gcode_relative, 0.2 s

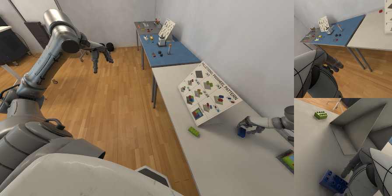R 645 -443 27, -1 0 -100, 27 96 0, 23, tips 14 23 134, 17 78 135, 7 47 80, -11 43 72. L 495 458 366, 0 0 -100, -100 0 0, 104, tips 9 10 133, 25 -112 135, 7 -113 135, -11 -113 131. Base. Camera 127 32 665, 61 27 -75, 40 -91 0

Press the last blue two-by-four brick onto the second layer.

T1 G91 G1 X-0.3 Y0.0 Z-2.3 A0.0 B0.0 C0.0 S24.6
